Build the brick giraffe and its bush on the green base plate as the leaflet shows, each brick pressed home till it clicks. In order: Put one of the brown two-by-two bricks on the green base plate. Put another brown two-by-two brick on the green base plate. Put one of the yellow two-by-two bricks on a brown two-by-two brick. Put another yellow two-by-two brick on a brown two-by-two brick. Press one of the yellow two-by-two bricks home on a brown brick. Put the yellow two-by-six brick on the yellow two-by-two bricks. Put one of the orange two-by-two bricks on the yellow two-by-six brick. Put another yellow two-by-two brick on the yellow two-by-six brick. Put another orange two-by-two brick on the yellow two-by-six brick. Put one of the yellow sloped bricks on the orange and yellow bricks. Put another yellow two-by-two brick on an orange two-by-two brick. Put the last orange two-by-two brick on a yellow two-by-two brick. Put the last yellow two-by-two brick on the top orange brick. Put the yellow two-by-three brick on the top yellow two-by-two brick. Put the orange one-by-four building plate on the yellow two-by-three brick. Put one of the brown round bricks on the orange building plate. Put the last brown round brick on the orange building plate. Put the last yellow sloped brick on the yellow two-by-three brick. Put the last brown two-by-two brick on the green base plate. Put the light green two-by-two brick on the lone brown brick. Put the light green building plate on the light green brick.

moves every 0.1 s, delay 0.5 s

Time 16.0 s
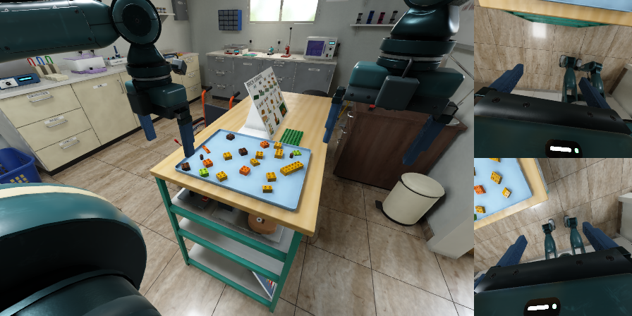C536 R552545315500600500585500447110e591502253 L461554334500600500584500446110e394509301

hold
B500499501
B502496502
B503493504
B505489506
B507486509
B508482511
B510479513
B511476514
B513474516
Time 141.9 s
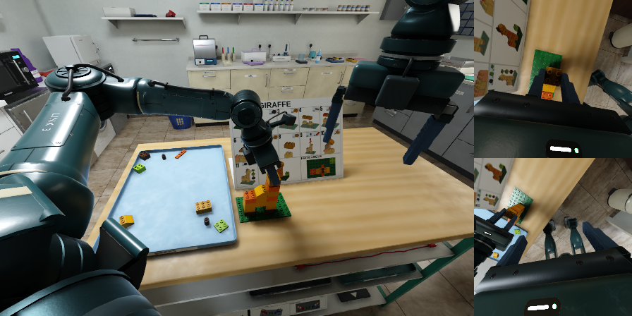C536 R552544315500600501585500447110e591502253 L523586344537593507515501401031e428527335

hold
hold
hold
L500500499500500500513
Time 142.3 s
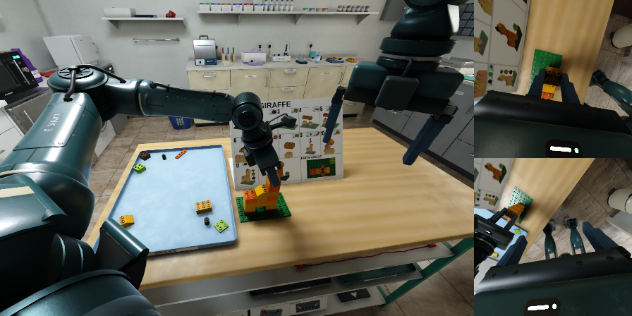C536 R552545315500600501585500447110e591502253 L523587344537593507515501401031e428528335

hold
hold
hold
L498499500
L486493500
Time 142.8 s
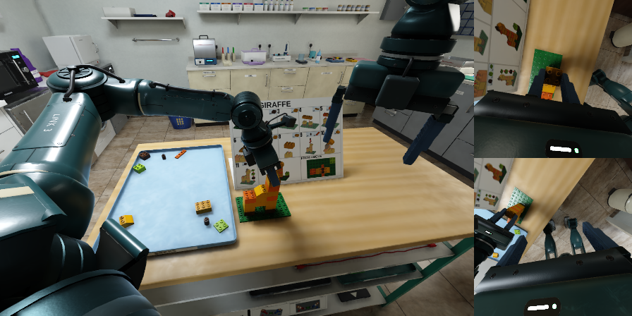C536 R552544315500600500585500447110e591502253 L523587344537593507515501401031e428528335

L473488499500499500500
L460495499500497500500
L451507500499497500500
L449516501499496500500
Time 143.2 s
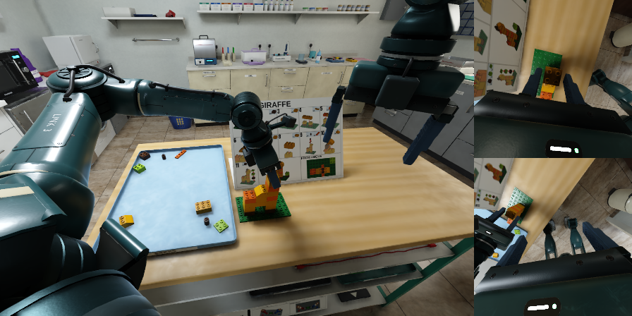C536 R552544315500600500585500447110e591502252 L523587344537593507515501401044e428528335

L450521500500496500500
L451523500500496500500
L451524500500496500500
L454525500500496501500
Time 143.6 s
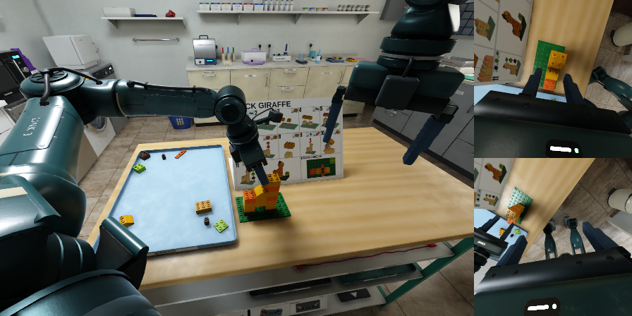C536 R552544315500600500585500447110e591502253 L512584343537593508517501401044e417529331

L458526500500497501500
L468524501499498501500
L479520501
L490512500500499500500
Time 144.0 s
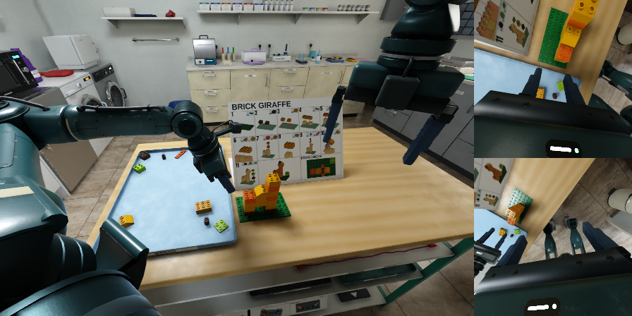C536 R552544315500600500585500447110e591502253 L490592343537592509523500403044e398538317

hold
hold
hold
L500509501
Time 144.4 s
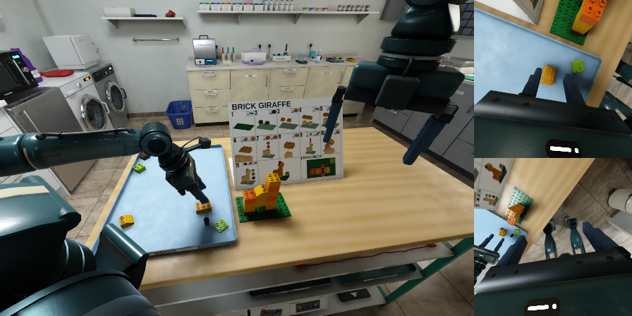C536 R552544315500600500585500447110e591502253 L471604343536593510527500404044e386545302

L500519502500501500500
L500522501
L500519500
L500513500
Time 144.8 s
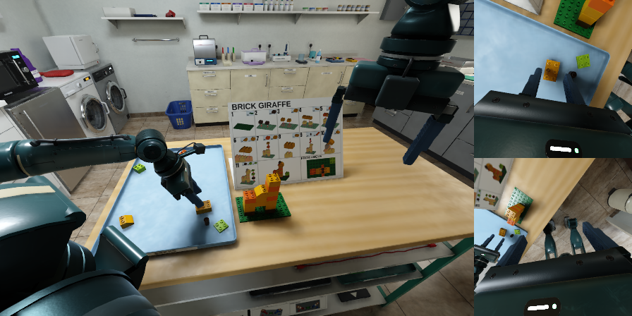C536 R552544315500600500585500447110e591502253 L469606343536593511528500404044e385545301

L500507500
L500503500
hold
hold
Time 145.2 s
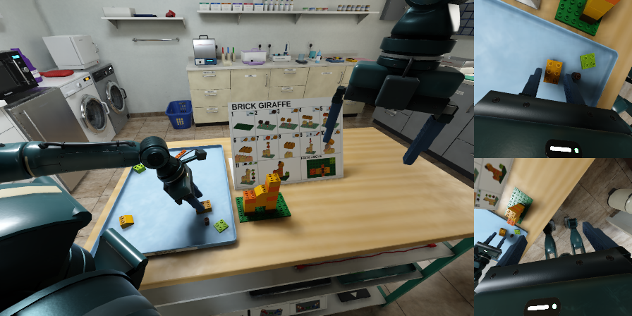C536 R552544315500600500585500447110e591502252 L469613344536593510527500404044e386545302

L500500500500500500460
L500500500500500500460
L500500500500500500460
hold
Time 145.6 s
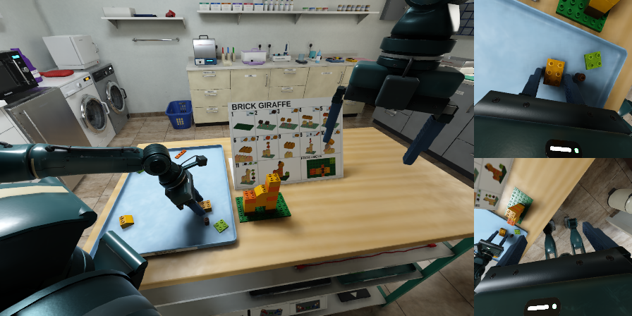C536 R552544315500600500585500447110e591502252 L469617344536593510527500404044e386545303

hold
hold
L505484500
L512468500
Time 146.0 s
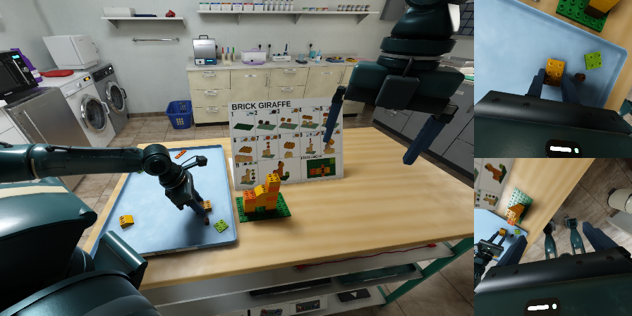C536 R552544315500600500585500447110e591502252 L469617344536593510527500404031e386545303

L522461500500502500500
L532460500500503500500
L538461499500503501500e523486530
Re500498500 L540463499500503500500e528480532
L541466500500503500500
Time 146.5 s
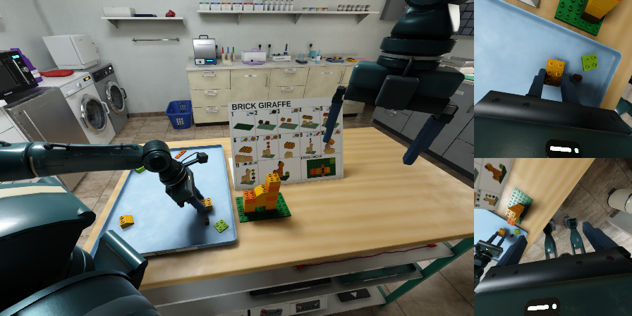C536 R552544315500600500585500447110e591502252 L471612344536593511527500404031e387544303

L542466501500503500500
L544469500499503500500
L546471500500503499500
L547477500500503499500e543476520
